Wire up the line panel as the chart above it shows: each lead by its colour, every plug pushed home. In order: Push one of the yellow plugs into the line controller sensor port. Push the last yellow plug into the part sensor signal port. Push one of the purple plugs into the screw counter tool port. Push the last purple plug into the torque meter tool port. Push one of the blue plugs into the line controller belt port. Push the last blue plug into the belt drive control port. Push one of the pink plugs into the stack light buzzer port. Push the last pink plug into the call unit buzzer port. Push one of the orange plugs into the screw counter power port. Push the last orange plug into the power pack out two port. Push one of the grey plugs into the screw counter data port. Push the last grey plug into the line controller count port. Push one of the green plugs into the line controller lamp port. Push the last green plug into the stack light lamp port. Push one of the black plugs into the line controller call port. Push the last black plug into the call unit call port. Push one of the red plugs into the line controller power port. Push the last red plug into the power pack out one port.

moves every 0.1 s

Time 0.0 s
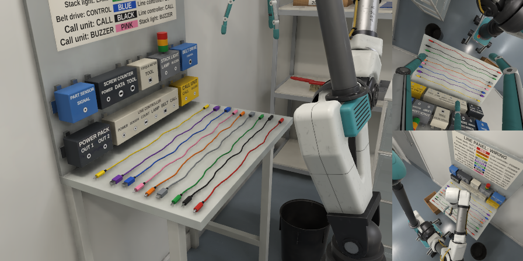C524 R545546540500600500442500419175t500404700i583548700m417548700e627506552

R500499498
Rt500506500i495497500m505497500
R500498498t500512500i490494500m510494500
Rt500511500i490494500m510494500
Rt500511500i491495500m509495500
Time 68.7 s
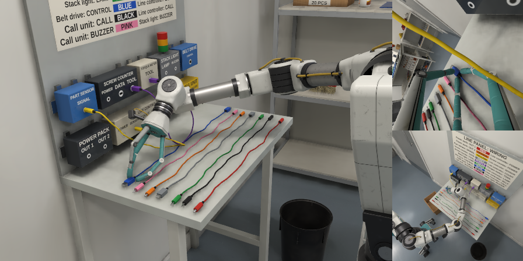C524 R452637491461564434533577555018t500485699i513507699m487507699e569583542

Ri500501501
Ri500502501m500502501
Ri500503501m500503501
hold
Rt500491500i482492493m518492493
hold
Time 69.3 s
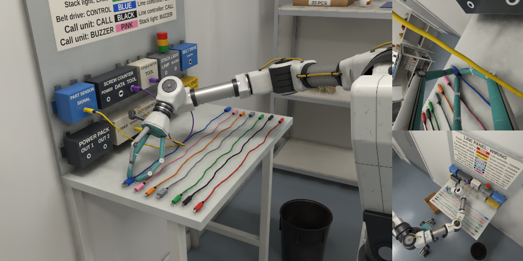C524 R452638491461564434533577555013t500482700i509504698m491504698e569583542

Ri486493494m514493494
Ri487498495m513498495
Ri488500496m512500496
hold
hold
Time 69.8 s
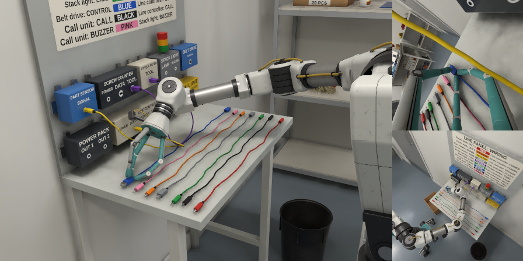C524 R452638491461564434533577555014t500476699i507501697m492501697e569583542

Ri488499496m513499496
hold
hold
R500492498
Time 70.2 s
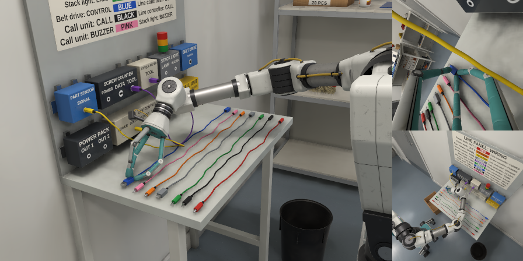C524 R452638491461564434533577555014t500476699i508501697m492501697e569583542

R501485498
R507476498501502500500
R515470497501503499500e517480513
R525464496502506498500
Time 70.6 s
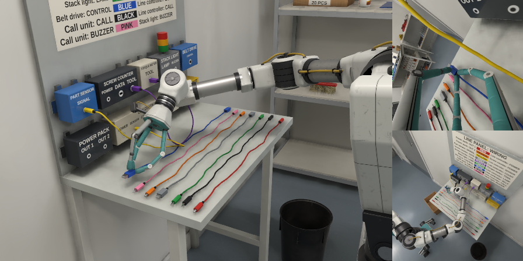C524 R454631491460565435534576555014t500476699i508501697m492501697e572579544

R535461495503508498500
R545459497503512498500
R553459502503516498500
R558461508501520498500
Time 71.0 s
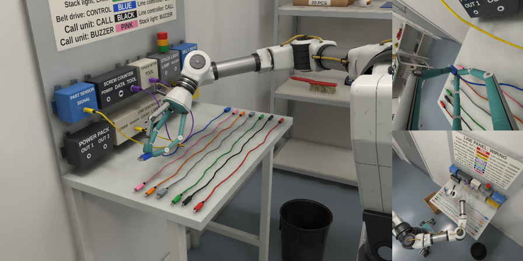C524 R469618493452568445544573552014t500476699i507501697m492501697e587568553

R559465513500522499500
R557472519499523500500
R554477525499523500500e574478504
R550483530499524500500e571481499
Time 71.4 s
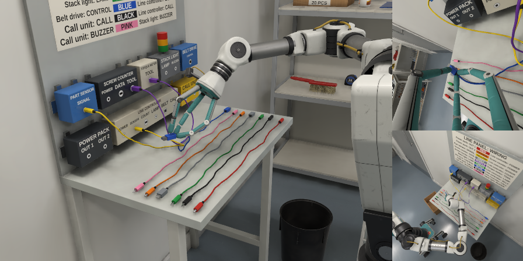C524 R487609502439568460556573538014t500476699i507501697m492501697e612558558

R547487535499524500500
R543491539499524501500
R541494543499524501500
R539496546500524501500
